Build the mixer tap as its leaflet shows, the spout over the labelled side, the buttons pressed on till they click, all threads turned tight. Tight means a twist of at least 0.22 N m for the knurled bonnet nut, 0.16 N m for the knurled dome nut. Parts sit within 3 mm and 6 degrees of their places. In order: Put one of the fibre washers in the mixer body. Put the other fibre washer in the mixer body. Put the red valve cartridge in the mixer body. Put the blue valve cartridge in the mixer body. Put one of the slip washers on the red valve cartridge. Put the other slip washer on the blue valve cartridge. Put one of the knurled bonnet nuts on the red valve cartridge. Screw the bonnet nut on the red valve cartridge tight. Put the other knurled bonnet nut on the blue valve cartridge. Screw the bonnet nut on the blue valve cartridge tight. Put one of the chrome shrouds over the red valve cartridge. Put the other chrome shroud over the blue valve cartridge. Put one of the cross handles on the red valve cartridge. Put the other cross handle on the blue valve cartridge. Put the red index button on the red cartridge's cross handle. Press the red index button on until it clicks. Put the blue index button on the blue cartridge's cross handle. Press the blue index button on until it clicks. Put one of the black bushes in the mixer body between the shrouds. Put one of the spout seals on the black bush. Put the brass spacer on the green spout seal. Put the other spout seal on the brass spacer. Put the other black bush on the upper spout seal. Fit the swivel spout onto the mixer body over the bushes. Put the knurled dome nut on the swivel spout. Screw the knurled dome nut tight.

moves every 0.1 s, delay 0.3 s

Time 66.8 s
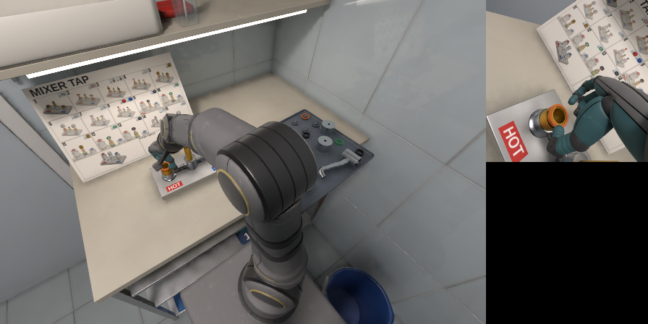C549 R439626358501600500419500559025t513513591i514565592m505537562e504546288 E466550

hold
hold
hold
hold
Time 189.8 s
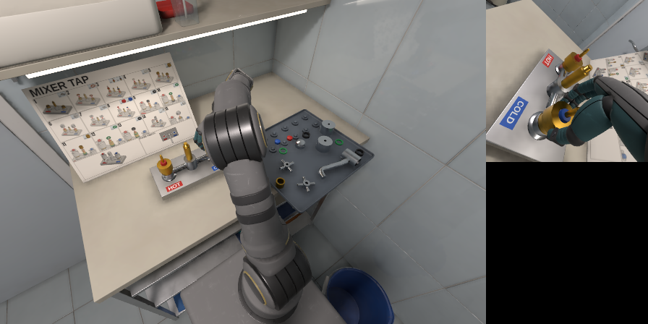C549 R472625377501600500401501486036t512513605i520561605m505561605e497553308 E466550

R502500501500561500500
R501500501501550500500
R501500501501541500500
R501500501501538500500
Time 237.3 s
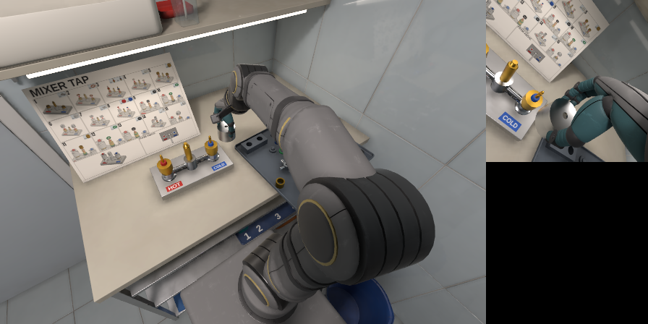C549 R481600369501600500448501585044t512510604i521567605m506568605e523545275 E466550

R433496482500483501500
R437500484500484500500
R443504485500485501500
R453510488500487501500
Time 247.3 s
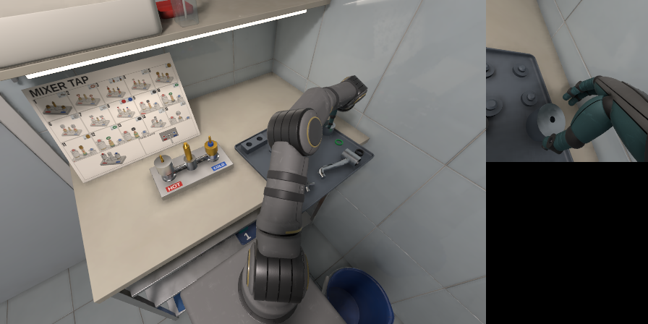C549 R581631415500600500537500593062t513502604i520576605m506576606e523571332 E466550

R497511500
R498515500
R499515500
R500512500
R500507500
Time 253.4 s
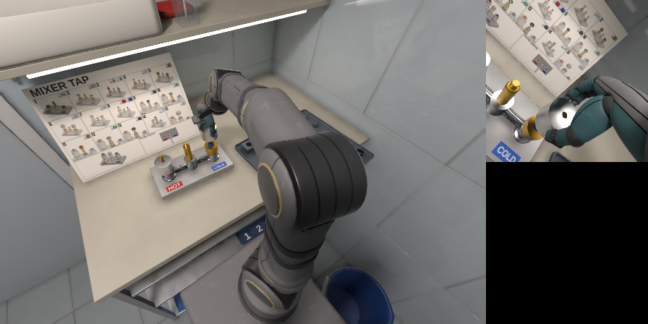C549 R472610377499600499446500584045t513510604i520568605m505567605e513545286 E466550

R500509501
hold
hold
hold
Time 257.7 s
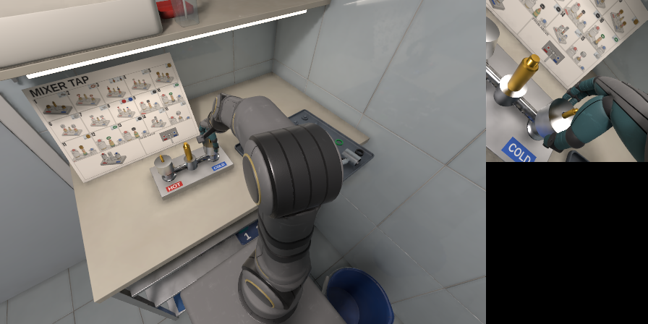C549 R472622377499600499446500584057t513504604i520574605m506574605e510545288 E466550

hold
hold
hold
hold
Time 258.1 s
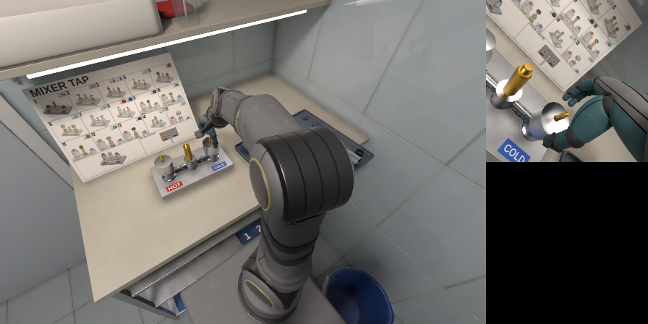C549 R472618377500600500446499584057t513504604i520574605m506574605e512545287 E466550

Ri500501500m499499500
Rt500496501i498505501m499490497
Rt500491500i496510500m498471483
Rt500487499i495512499m499466468
Rt500489498i494510498m501474464
hold
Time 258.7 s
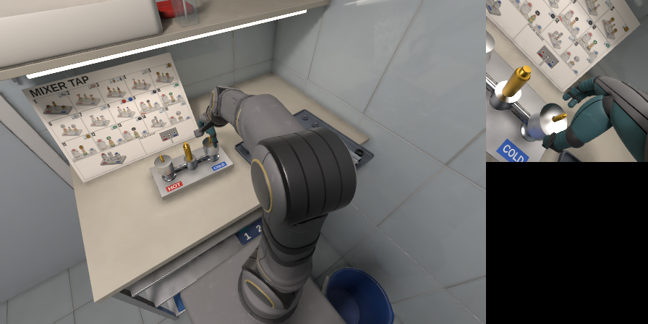C549 R472617377500600501446499584058t513501605i518579606m504563601e512545287 E466550

hold
Rm500499494
hold
Rt500501501i500499501m500500497
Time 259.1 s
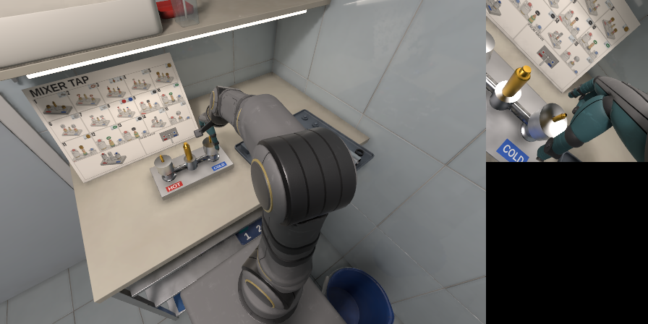C549 R472617377500600501446499584060t513490603i513588604m505537566e512545287 E466550

R501497501500499500500t500511501i500494501
R501491500t500517501i500488501
R506484500500497500500i500487501
R511478499500495500500t500512500i500488500
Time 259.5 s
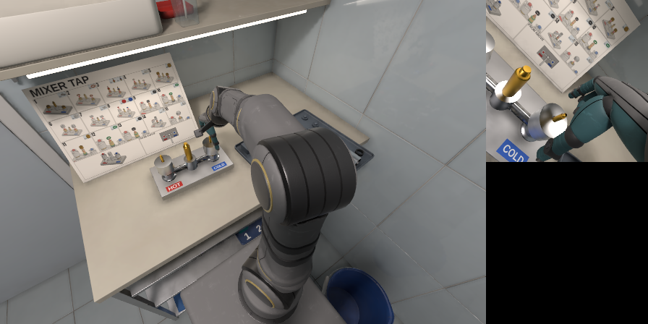C549 R472617377500600501446499584057t513492604i513586605m505537563e512545287 E466550

R523478498500491500500t500512500i500489500
R534481496499488500500t500507500i500489500
R547490495499485500500t500505500i500495500
R556499494500482500500t500502500i500495500e515501496
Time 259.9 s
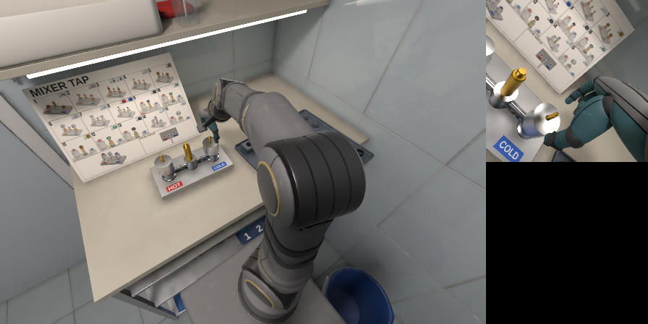C549 R475611377500600501442499581031t513510604i513570605m505537562e515545285 E466550

R562509493500481500500t500502500
R565516492500481500500t500502500i500495499
R565522492500481499500t501509499i501489498m500500498
R564525492500481499500t500502500i500498500m500499500
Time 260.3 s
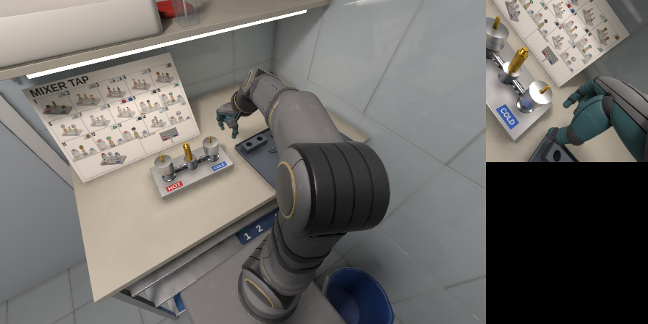C549 R492610375500600500428499569023t513514604i513563606m505537562e520545283 E466550

R562527493500481499500t500499500i500503500m500500501
R560529494500482500500m500500501
R555531495500483500500t500498500i500504500
R548531495500485500500
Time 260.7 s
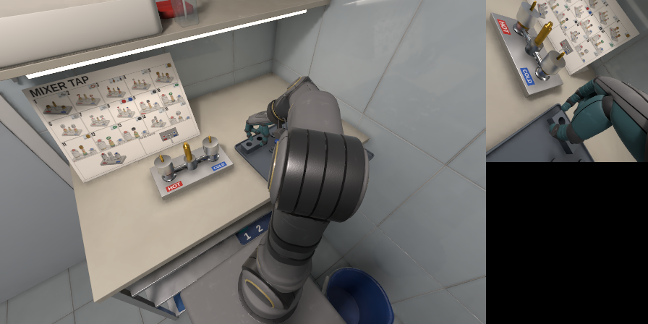C549 R513617372500600500415500552017t513518604i513559605m505536562e513545291 E466550

R539530495500487500500
R529527496500489500500
R518523497500492500500
R509518499
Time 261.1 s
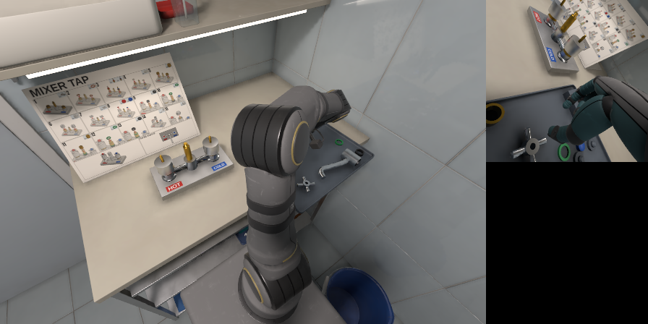C549 R530627370500600500407500537021t513516604i513563605m505536562e507552309 E466550

R503512500500498499500
R501507500500499499500
hold
hold
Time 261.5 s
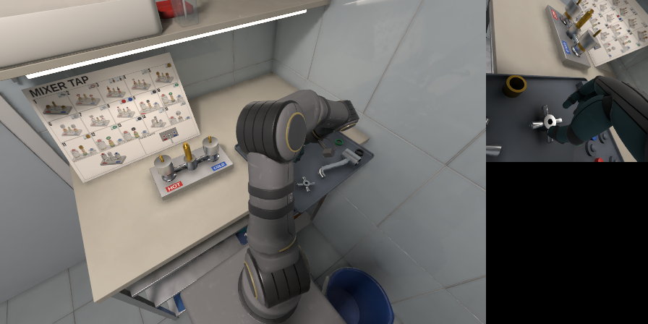C549 R535634369499600500405499530021t513516604i513563605m505536562e509555316 E466550

hold
R499502501
R499506501
R499511501
R500515500
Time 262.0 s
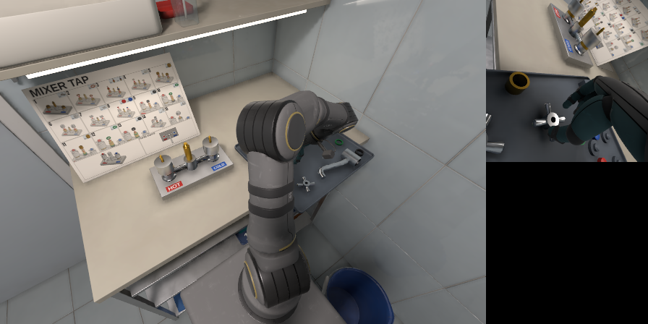C549 R535635369500600500404500529021t513516604i513563605m505536562e509556316 E466550

R500515500
R499513500
R499508500
hold
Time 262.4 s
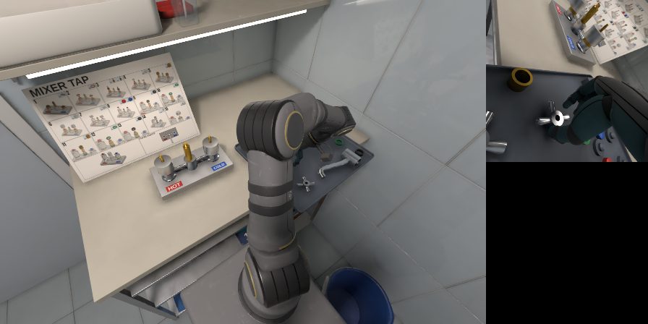C549 R535639369500600500404500529021t513516604i513563605m505536562e509557318 E466550

hold
hold
R500500501t500503500i500498500
Rt500505500i500496500
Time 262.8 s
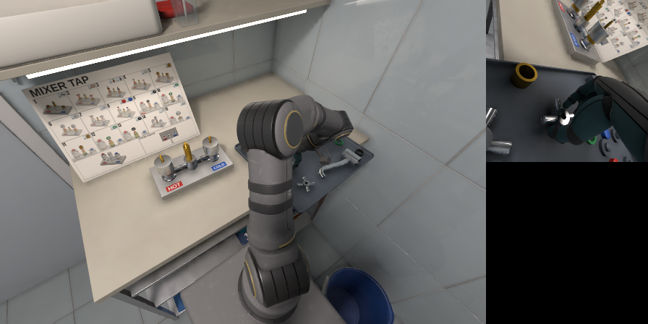C549 R535641369500600500404500529020t513517604i513563605m505536562e509558319 E466550

hold
Rt500504500i500496500
Rt500504500i500497500
Ri500497500
Rt500503500i500496500
Rt500503500
R500500500t500501500i500496500
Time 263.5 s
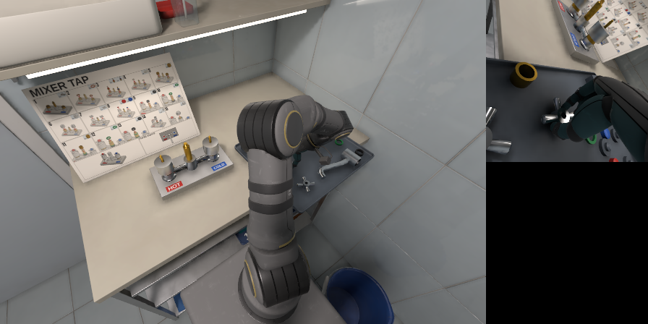C549 R535641369500600500404500529011t513523604i513557605m505536562e509558319 E466550

Rt500504499i500496499
Rt500510497i501490497m500500498
Rt501516495i502486495m500500497
R499499500
R497494500t502516495i502486495m500500497
R494489500m500500497
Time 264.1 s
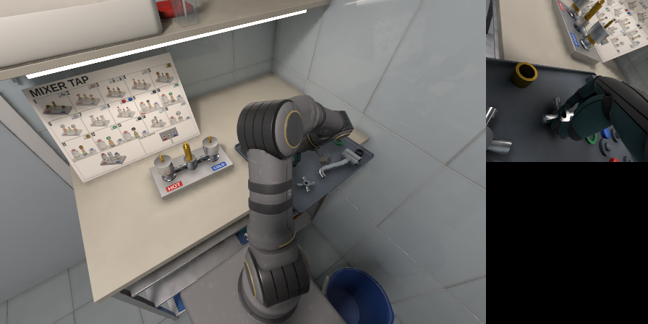C549 R535641369500600500404500529008t513525604i513554605m505536561e509558319 E466550

R487482499i502486496
R478476497m500500497
R466470496e492481466
R456466495500499501500
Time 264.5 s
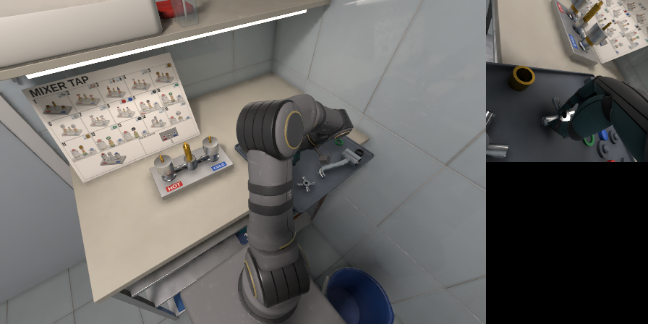C549 R533639369500600500404500530007t513525604i513554605m505537557e508556317 E466550

R448465494m500500498
R444465493
R441465492
R439467492500499500500t502515495m500501499
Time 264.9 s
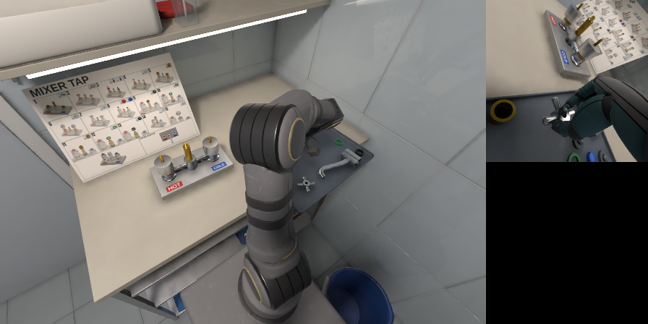C549 R520628367500600500404500529007t513526604i513554605m505537555e507549304 E466550

R438468492
R438470493
R438471493500499501500
R437472493
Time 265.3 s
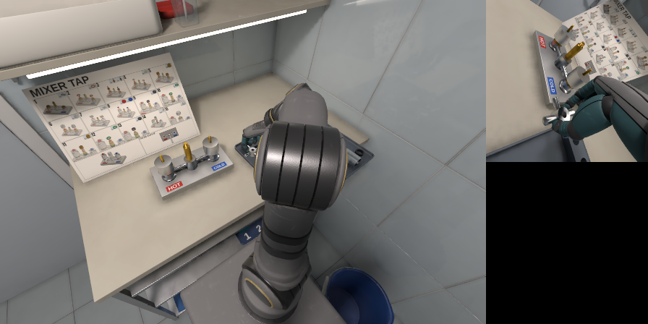C549 R501617365500600500404500528008t513526604i513554605m505537553e516545288 E466550

R436474492
R435476492500499501500
R434478492
R434481492
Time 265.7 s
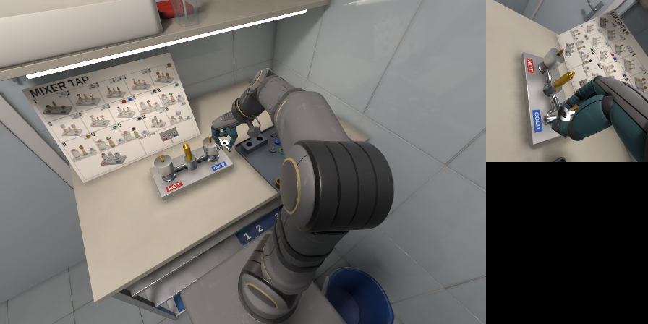C549 R480608363500600500404500527008t513526604i513554605m505538553e520545283 E466550

R435486492500499500500
R438491492
R444499493
R453507494500499501500
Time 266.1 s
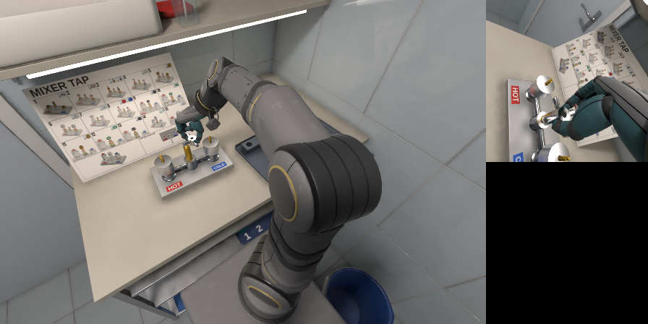C549 R458602360500600500404500526008t513526604i513554605m505538553e515545285 E466550

R466515496
R478521498
R489521499
R496518500
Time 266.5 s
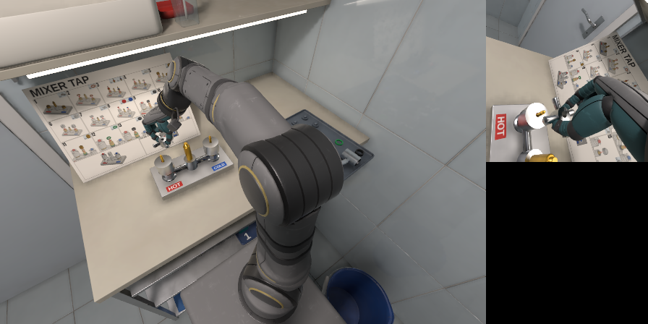C549 R442603358500600500403500525008t513526604i513554605m505538553e508545288 E466550

R499511500
hold
R500501501
hold
